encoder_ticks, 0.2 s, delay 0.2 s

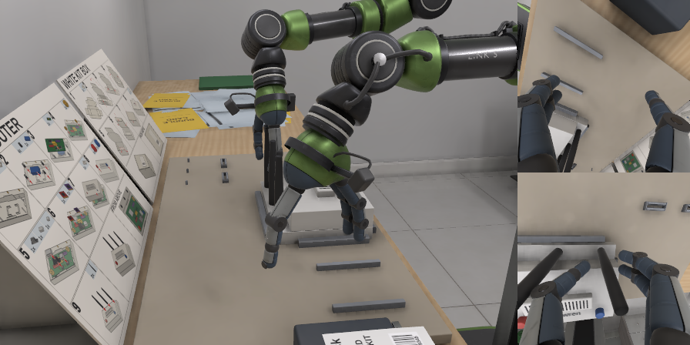R joints -13 14 71 32 -82 93, 528 -80 102, 2 -15 -99, 12 -98 15, 40, tips 0 -28 145, 12 29 147, -12 29 147. L joints 1 -2 90 -19 -52 -149, 511 257 108, 0 0 -100, 91 42 0, 122, tips 0 70 145, 12 -69 146, -12 -69 146. Torso joints 776. Base. Camera 643 804 435, -10 -92 -38, -99 11 -1
1900,2203,2859,2407,1113,3102,40,0,-28,145,12,29,147,-12,29,147,2060,2025,3074,1831,1455,350,122,0,70,145,12,-69,146,-12,-69,146,776,0,0,2048

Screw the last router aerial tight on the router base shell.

1900,2197,2898,2405,1084,3120,40,0,-28,145,12,28,147,-12,28,147,2060,2024,3074,1831,1455,350,122,0,70,145,12,-69,147,-12,-69,146,776,0,0,2048
